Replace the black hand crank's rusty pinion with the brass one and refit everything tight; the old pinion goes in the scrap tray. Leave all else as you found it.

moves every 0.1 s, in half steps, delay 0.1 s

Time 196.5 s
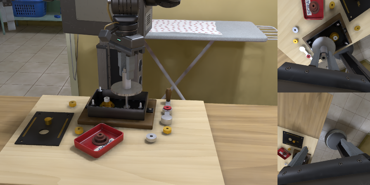C527 R394567497500600499452501587110e357480549 L490595459500600500438500578025e545507480

L500542502
L500540502
L500534500e496518491
L500528500e496514493
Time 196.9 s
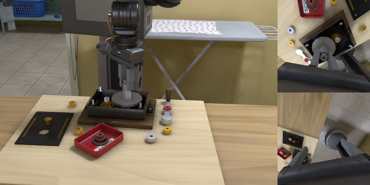C527 R394567497500600499452501587110e357480549 L490605459500600500438500578025e544513477

L500518502e497510495
L500508502e500506498
hold
hold
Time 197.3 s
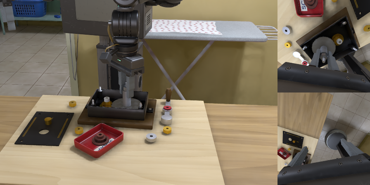C527 R394567497500600499452501587110e357479549 L490610459500600500438500578025e544516476

hold
L500502500500500500510
hold
hold
hold
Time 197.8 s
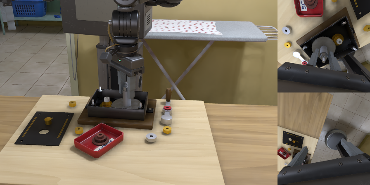C527 R394567497500600499452501587110e357479549 L490610459500600500438500578033e544516476

L500492500
L501480502
L501458502
L500432500
